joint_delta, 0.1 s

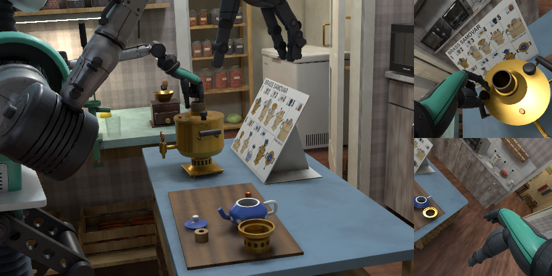R joints 0 82 57 106 89 -104 10, 366 -470 467, 1 0 -100, 100 1 1, 96, tips 15 -12 123, 21 106 124, 4 106 125, -13 107 122, -28 104 102. L joints 77 63 -64 76 76 -60 5, 620 409 218, 0 1 -100, -99 12 1, 3, tips -1 -35 125, 30 -63 126, 7 -44 70, -10 -42 62, -21 -41 56. Torso joints 264. Base. Camera -4 -1128 546, 39 88 -26, 91 -41 -5

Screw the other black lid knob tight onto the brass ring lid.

L500500500501500500500510t511507500i490493500m500500500r500500500l500500500 B500500500
